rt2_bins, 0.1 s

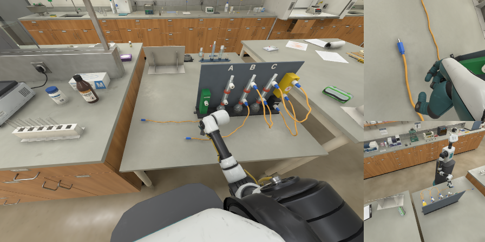R 436 -326 62, -15 -23 -96, 92 31 -22, 14, tips 17 26 106, 17 67 108, 7 43 74, -10 40 66, -21 39 59. Base. Head -19 49. Camera 76 -30 708, 61 -22 -77, -33 -94 1

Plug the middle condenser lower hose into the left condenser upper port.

0 130 134 127 137 124 119 217 128 128 128 128 128 128 128 128 128 128 128 128 128 128 128 128 128 128 128 128
